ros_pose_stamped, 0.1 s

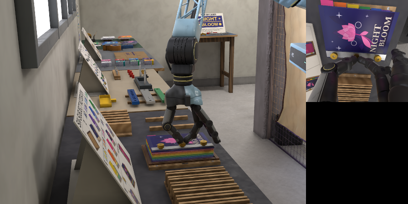R 600 386 86, 0 1 -100, -96 -26 0, 0, tips 0 -12 173, 30 105 172, 0 11 175, -30 101 174. Camera 561 1594 526, 11 -96 -26, -99 -10 -2
pose: {position: {x: 0.6001, y: 0.3862, z: 0.0864}, orientation: {x: -0.795, y: 0.607, z: 0.002, w: 0.002}}
gripper: {position: 0.0000}
thumb: {thumb_x: 0.0000, thumb_y: -0.0118, thumb_z: 0.1725}
index: {index_x: 0.0303, index_y: 0.1046, index_z: 0.1720}
middle: {middle_x: 0.0000, middle_y: 0.0105, middle_z: 0.1753}
ring: {ring_x: -0.0303, ring_y: 0.1013, ring_z: 0.1737}

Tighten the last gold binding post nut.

pose: {position: {x: 0.6008, y: 0.3856, z: 0.0842}, orientation: {x: -0.792, y: 0.610, z: 0.002, w: 0.002}}
gripper: {position: 0.0006}
thumb: {thumb_x: 0.0000, thumb_y: 0.0012, thumb_z: 0.1664}
index: {index_x: 0.0303, index_y: 0.1021, index_z: 0.1737}
middle: {middle_x: 0.0000, middle_y: -0.0136, middle_z: 0.1621}
ring: {ring_x: -0.0303, ring_y: 0.0984, ring_z: 0.1747}
